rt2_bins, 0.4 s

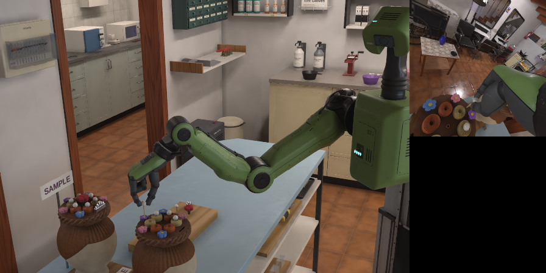R 712 -184 1122, 6 -1 -100, 100 -7 6, 2, tips 15 35 124, 16 58 125, 7 45 62, -10 43 56. Base. Camera 979 1012 1734, -33 -88 -33, -93 36 -3

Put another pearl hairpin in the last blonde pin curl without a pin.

0 121 134 124 128 128 132 255 128 128 128 128 128 128 128 128 128 128 128 128 128 128 128
